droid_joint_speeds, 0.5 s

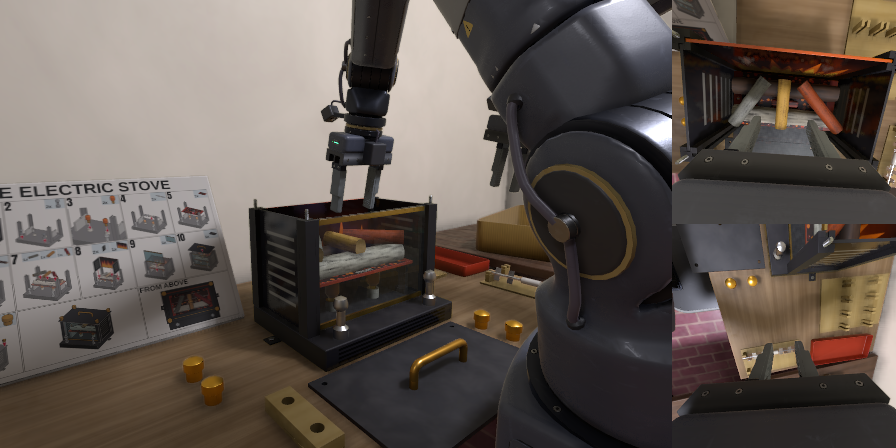R joints -18 1 -12 118 -26 53 -71, 384 -237 252, 20 0 -98, 98 -1 20, 30. L joints -23 39 6 87 -32 58 43, 521 33 223, 20 0 -98, 0 -100 0, 65. Torso joints 489. Base. Camera -1 492 311, 77 -62 -18, -63 -78 -1

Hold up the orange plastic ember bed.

[0.00, 0.00, 0.00, 0.00, 0.00, 0.00, 0.00, 0.72, 0.09, 0.24, -0.03, 0.03, -0.13, -0.28, 0.08, 0.41, 0.000, 0.000, 0.000, 0.000]
